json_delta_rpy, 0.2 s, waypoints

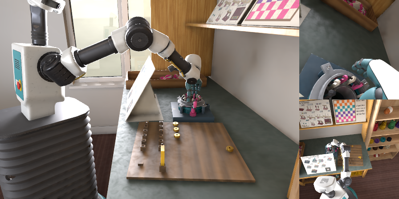R 622 -365 94, 0 0 -100, 84 54 0, 96, tips 16 -22 117, 21 116 118, 4 117 119, -13 117 116, -28 113 95. Base. Camera -241 -1035 477, 62 71 -34, 75 -66 -2

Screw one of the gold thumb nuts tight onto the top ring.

{"arm": {"position": {"x": -0.1, "y": 0.3, "z": 48.7}, "rotation": {"roll": 0.0, "pitch": -0.2, "yaw": 0.0}, "thumb": {"thumb_x": -0.9, "thumb_y": -0.1, "thumb_z": 0.2}, "index": {"index_x": -0.1, "index_y": 0.1, "index_z": -0.1}, "middle": {"middle_x": 0.1, "middle_y": 0.0, "middle_z": 0.1}, "ring": {"ring_x": 0.0, "ring_y": 0.9, "ring_z": -0.8}, "little": {"little_x": 0.3, "little_y": 0.1, "little_z": -0.4}}, "base": {"forward": -0.1, "left": -0.5, "turn_left": 0.0}}
